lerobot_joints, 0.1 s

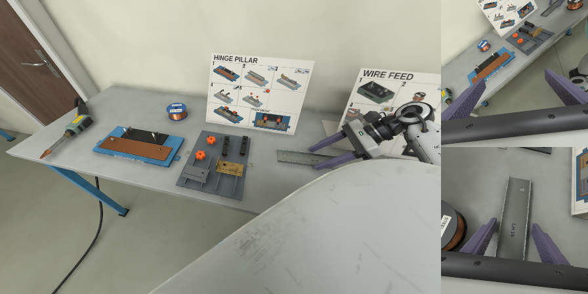R joints -44 44 65 98 -84 97 -77, 244 -534 881, 38 45 -81, 76 -65 0, 76. L joints 1 65 42 121 -58 93 -45, 352 288 1140, 34 -75 -57, -94 -25 -24, 128. Torso joints 360. Base. Head -31 48. Camera 137 -41 1327, 57 -35 -74, -52 -85 0
{"right_j1.pos": -43.8, "right_j2.pos": 44.4, "right_j3.pos": 65.2, "right_j4.pos": 98.2, "right_j5.pos": -83.9, "right_j6.pos": 97.4, "right_j7.pos": -76.7, "right_grip.pos": 59, "left_j1.pos": 1.2, "left_j2.pos": 64.7, "left_j3.pos": 41.6, "left_j4.pos": 120.7, "left_j5.pos": -58.2, "left_j6.pos": 92.7, "left_j7.pos": -45.4, "left_grip.pos": 100, "t1.pos": 359.7, "forward.pos": 0.0, "left.pos": 0.0, "turn_left.pos": 0.0, "pan.pos": -31.3, "tilt.pos": 48.0}

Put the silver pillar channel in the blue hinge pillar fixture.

{"right_j1.pos": -43.7, "right_j2.pos": 44.3, "right_j3.pos": 64.9, "right_j4.pos": 98.3, "right_j5.pos": -84.1, "right_j6.pos": 97.1, "right_j7.pos": -76.7, "right_grip.pos": 28, "left_j1.pos": 1.2, "left_j2.pos": 64.7, "left_j3.pos": 41.6, "left_j4.pos": 120.7, "left_j5.pos": -58.2, "left_j6.pos": 92.7, "left_j7.pos": -45.4, "left_grip.pos": 100, "t1.pos": 359.7, "forward.pos": 0.0, "left.pos": 0.0, "turn_left.pos": 0.0, "pan.pos": -31.3, "tilt.pos": 48.0}
